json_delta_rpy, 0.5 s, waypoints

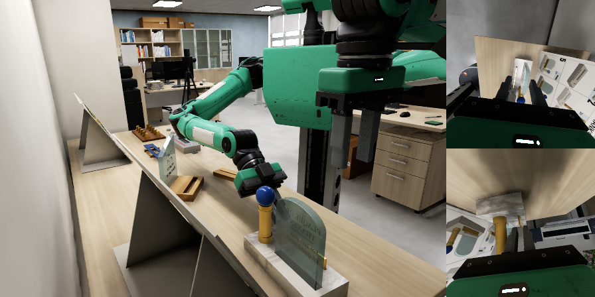R 657 195 77, 34 74 -58, -91 41 0, 12. L 737 344 269, 1 0 -100, 91 -42 1, 40. Camera 1143 442 411, -73 -60 -31, -62 78 -4

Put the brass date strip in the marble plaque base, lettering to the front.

{"right": {"position": {"x": -38.9, "y": -28.2, "z": 45.2}, "rotation": {"roll": 0.0, "pitch": 0.1, "yaw": 0.1}}, "left": {"position": {"x": 0.0, "y": 0.1, "z": 0.0}}}
